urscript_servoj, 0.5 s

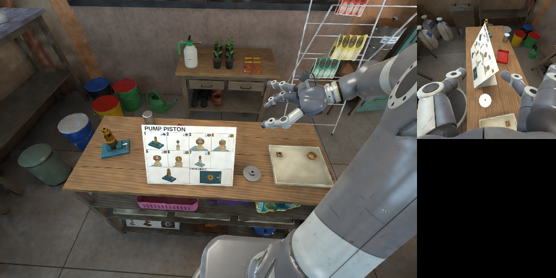R joints 34 15 7 107 19 101 -67, 530 -11 1270, 13 81 -57, 99 -17 0, 75, tips 0 -56 176, 30 125 157, 0 42 178, -30 125 157. Torso joints 859. Base. Head 4 50. Camera 17 162 1724, 64 4 -77, 7 -100 0
servoj([0.5959, 0.2683, 0.1148, 1.8752, 0.3240, 1.7655, -1.1738])
rq_move(130)
set_thumb([0.000, -0.056, 0.176])
set_index([0.030, 0.125, 0.157])
set_middle([0.000, 0.042, 0.178])
set_ring([-0.030, 0.125, 0.157])
set_torso([0.859])
set_base([0.000, 0.000, 0.0000])
set_head([0.0700, 0.8737])

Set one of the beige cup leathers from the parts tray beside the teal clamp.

servoj([0.5618, 0.3830, 0.0238, 1.8097, 0.2984, 1.4871, -1.0176])
rq_move(184)
set_thumb([0.000, -0.040, 0.175])
set_index([0.030, 0.123, 0.158])
set_middle([0.000, 0.030, 0.175])
set_ring([-0.030, 0.123, 0.158])
